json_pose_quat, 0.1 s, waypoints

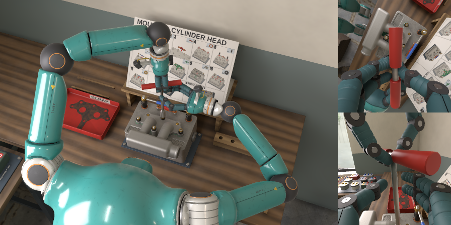R 440 -20 358, 7 100 1, 100 -7 0, 22, tips 0 -20 145, 12 19 147, -12 19 146. L 438 -8 407, 0 0 -100, 93 37 0, 8, tips 0 13 145, 12 -14 146, -12 -12 146. Base. Camera -427 -299 1531, 55 17 -82, 27 -96 -2
{"right": {"position": [0.440, -0.020, 0.358], "rotation": [0.482, -0.516, -0.481, -0.520], "gripper": 0.022, "thumb": [0.000, -0.020, 0.145], "index": [0.012, 0.019, 0.147], "middle": [-0.012, 0.019, 0.146]}, "left": {"position": [0.438, -0.008, 0.407], "rotation": [0.001, 0.562, 0.827, 0.001], "gripper": 0.008, "thumb": [0.000, 0.013, 0.145], "index": [0.012, -0.014, 0.146], "middle": [-0.012, -0.012, 0.146]}, "base": [0.000, 0.000, 0.000]}

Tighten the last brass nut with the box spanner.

{"right": {"position": [0.436, -0.072, 0.355], "rotation": [0.475, -0.522, -0.473, -0.527], "gripper": 0.021, "thumb": [0.000, -0.019, 0.145]}, "left": {"position": [0.433, -0.059, 0.406], "rotation": [0.000, 0.372, 0.928, 0.003], "gripper": 0.000, "thumb": [0.000, -0.002, 0.137], "index": [0.012, -0.001, 0.141], "middle": [-0.012, -0.001, 0.141]}}
